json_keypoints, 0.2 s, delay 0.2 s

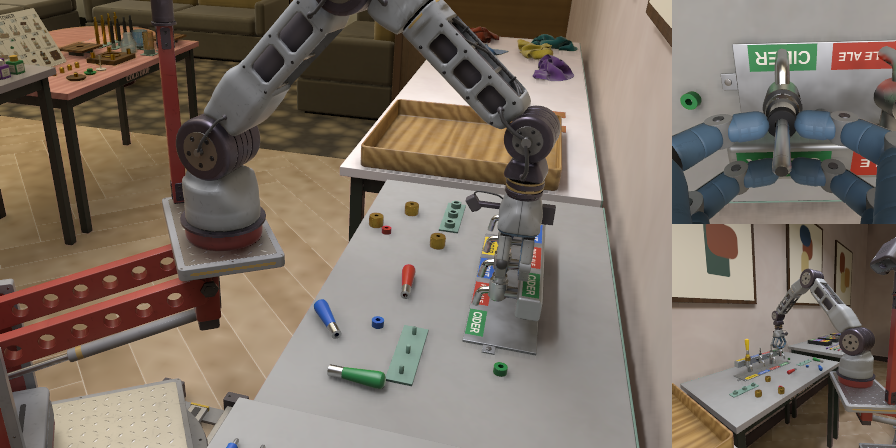R 739 -413 117, 1 -1 -100, 57 82 0, 16, tips 18 -17 130, 18 15 130, -18 11 129, -18 -11 129. Base. Camera 130 -1254 700, 29 85 -45, 95 -31 2
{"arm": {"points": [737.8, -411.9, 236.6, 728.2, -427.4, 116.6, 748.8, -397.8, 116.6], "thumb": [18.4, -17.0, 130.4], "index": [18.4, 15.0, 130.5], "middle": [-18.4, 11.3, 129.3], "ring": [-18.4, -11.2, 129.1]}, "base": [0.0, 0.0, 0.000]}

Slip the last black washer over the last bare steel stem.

{"arm": {"points": [737.7, -411.8, 237.1, 728.4, -427.0, 117.2, 748.6, -398.1, 117.1], "thumb": [18.4, -17.5, 130.9], "middle": [-18.4, 11.7, 129.1], "ring": [-18.4, -11.6, 129.2]}}
